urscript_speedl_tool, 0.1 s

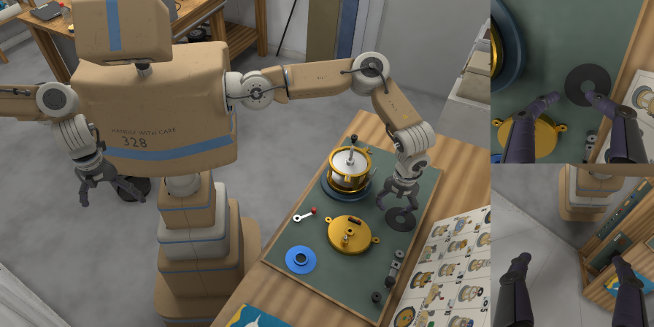R -397 714 550, 0 100 0, 100 0 2, 126, tips 0 -74 146, 0 74 147. L 376 948 642, 0 100 0, 92 0 -39, 40, tips 0 29 146, 0 -28 147. Base. Camera 999, -6 74 67, 100 8 0

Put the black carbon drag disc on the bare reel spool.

speedl(in_tool([0.000, 0.000, 0.000, 0.00, 0.00, 0.00]), a=5) # right
rq_move(0) # right
set_thumb([0.000, 0.000, 0.000]) # right
set_index([0.000, 0.000, 0.000]) # right
speedl(in_tool([-0.002, 0.001, 0.058, 0.00, 0.00, 0.00]), a=5) # left
rq_move(175) # left
set_thumb([0.000, 0.000, 0.000]) # left
set_index([0.000, 0.000, 0.000]) # left
set_base([0.000, 0.000, 0.00])
